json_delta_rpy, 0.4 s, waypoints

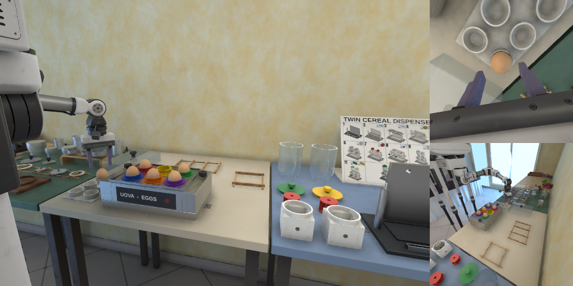R 672 200 78, 0 1 -100, -79 62 0, 57. Base. Camera -29 -446 370, 94 23 -23, 24 -97 1

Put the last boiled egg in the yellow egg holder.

{"arm": {"position": {"x": -0.1, "y": 0.0, "z": -29.8}}, "base": {"forward": 0.1, "left": 0.0, "turn_left": 0.0}}
